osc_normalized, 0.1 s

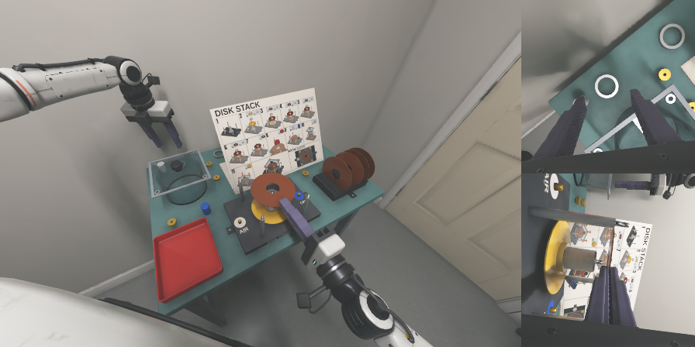R 428 27 980, 74 67 0, 0 0 100, 1. L 584 488 989, 19 4 -98, 21 -98 0, 65. Base. Head 15 45. Camera 149 20 1368, 69 18 -71, 25 -97 0

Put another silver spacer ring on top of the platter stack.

[0.000, 0.000, 0.000, 0.000, 0.000, 0.000, 1.00, 0.024, 0.013, -0.109, -0.003, 0.004, -0.001, -0.02, 0.000, 0.000, 0.000, 0.000, 0.000]
